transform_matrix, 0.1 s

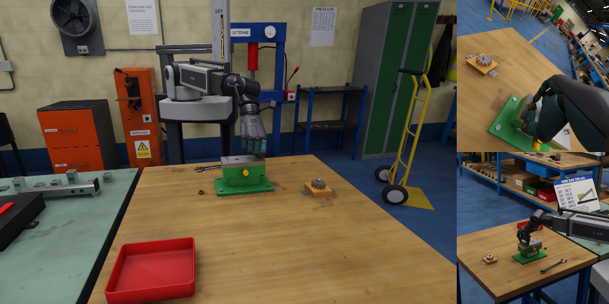R 564 390 95, -1 0 -100, 96 26 -1, 5, tips 17 30 104, 18 66 105, 7 34 80, -8 30 74, -18 31 66. Base. Camera 1295 414 394, -92 -15 -36, -15 99 -2
matrix: -0.264 0.964 -0.015 0.564 0.964 0.264 -0.001 0.390 0.003 -0.015 -1.000 0.095; gripper: 0.005; thumb: 0.017 0.030 0.104; index: 0.018 0.066 0.105; middle: 0.007 0.034 0.080; ring: -0.008 0.030 0.074; little: -0.018 0.031 0.066
base: 0.000 0.000 0.000

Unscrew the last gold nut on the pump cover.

matrix: 0.194 0.981 -0.003 0.564 0.981 -0.194 -0.003 0.391 -0.004 -0.002 -1.000 0.095; thumb: 0.017 0.029 0.104; index: 0.018 0.065 0.105; middle: 0.006 0.035 0.083; ring: -0.009 0.031 0.077; little: -0.017 0.030 0.068
